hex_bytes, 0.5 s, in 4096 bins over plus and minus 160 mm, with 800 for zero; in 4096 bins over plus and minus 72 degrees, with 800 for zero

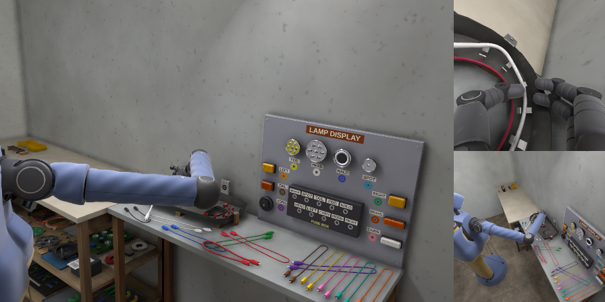R -256 774 2031, -50 59 64, 31 -57 76, 15, tips 0 -19 158, 15 19 160, -15 18 160. Base. Camera 832, 1 28 96, 100 -4 0

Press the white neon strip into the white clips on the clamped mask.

8027FD7FB800800800CC08007C77F3800800800800800800800800800
